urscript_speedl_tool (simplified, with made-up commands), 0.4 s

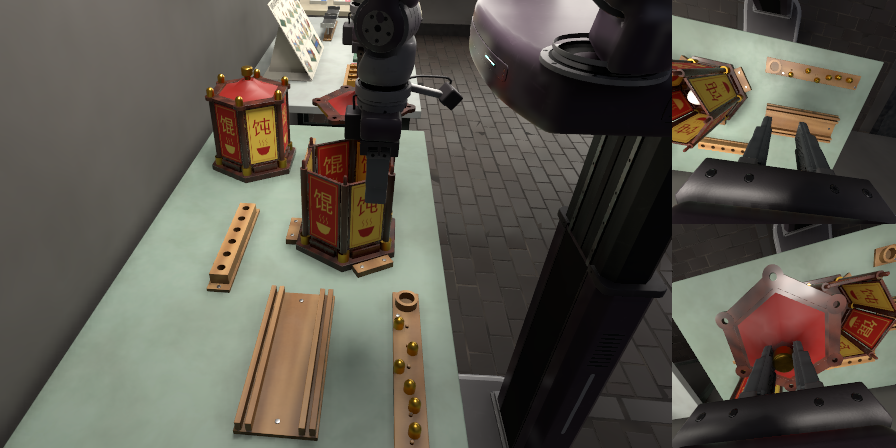R 62 354 967, -1 100 0, -12 0 -99, 27. L 60 364 587, 0 100 0, -8 0 -100, 35. Base. Camera 646, 1 59 81, 100 -1 0

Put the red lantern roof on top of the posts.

right: speedl(in_tool([-0.021, 0.172, 0.003, 0.00, -0.01, -0.69]), a=5)
right: rq_move(254)
left: speedl(in_tool([0.001, 0.001, 0.000, 0.00, 0.00, 0.00]), a=5)
left: rq_move(161)
set_base([0.000, 0.000, 0.000])
